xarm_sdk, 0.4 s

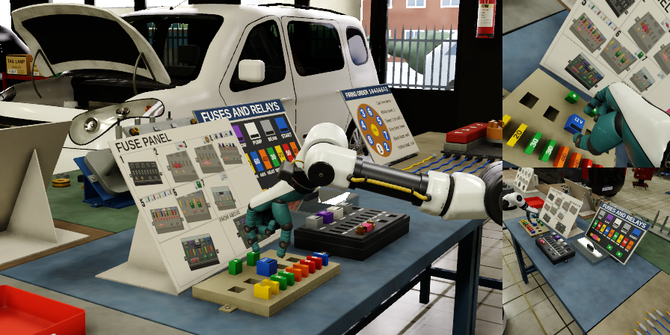R 657 -298 71, 0 0 -100, 88 -48 0, 23, tips 15 20 125, 15 74 125, 6 43 74, -10 40 66, -21 39 59. Base. Camera 590 918 457, 8 -98 -19, -100 -8 1
arm.set_servo_cartesian([657.2, -297.9, 70.6, 179.9, 0.1, 61.2])
arm.set_gripper_position(202)
arm.move_thumb(14.6, 20.5, 124.5)
arm.move_index(14.9, 73.5, 125.3)
arm.move_middle(6.5, 43.2, 74.0)
arm.move_ring(-9.8, 40.2, 65.8)
arm.move_little(-21.5, 39.1, 59.3)
base.move(0.0, 0.0, 0.0)

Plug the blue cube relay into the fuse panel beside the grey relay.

arm.set_servo_cartesian([657.4, -297.0, 48.9, 179.8, -0.1, 61.2])
arm.set_gripper_position(206)
arm.move_thumb(14.7, 21.0, 124.1)
arm.move_index(14.8, 72.8, 125.3)
arm.move_middle(5.7, 43.6, 73.8)
arm.move_ring(-9.8, 40.2, 65.9)
arm.move_little(-21.3, 39.1, 59.3)
base.move(0.1, 0.0, 0.0)
